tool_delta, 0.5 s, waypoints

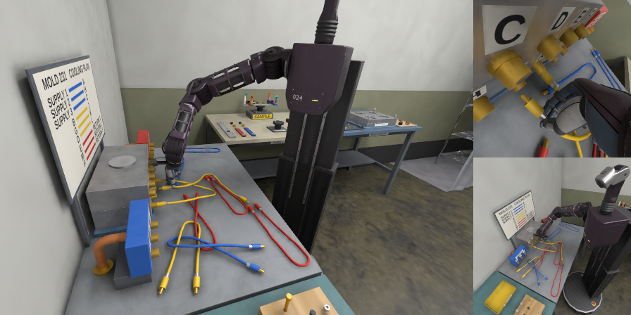R -230 521 773, 11 98 -18, -44 21 87, 5, tips 12 25 105, 21 43 105, 6 42 107, -8 36 47, -19 35 43. Base. Camera 572, 3 44 90, 100 -7 0

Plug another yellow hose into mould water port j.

R500501499500500500495t501517495i498496498m499491495r500500500l500500500
